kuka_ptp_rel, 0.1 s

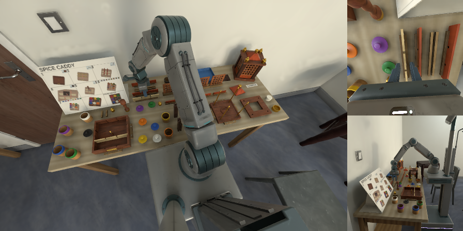R joints -4 46 18 97 -20 41 -55, 581 155 64, 0 0 -100, 100 -6 0, 26. Torso joints 559. Base. Head -17 60. Camera -12 131 733, 48 -14 -87, -29 -96 0

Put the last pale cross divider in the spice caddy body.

PTP_REL {A1 -0.03, A2 0.13, A3 -0.01, A4 -0.21, A5 0.00, A6 0.09, A7 -0.02}
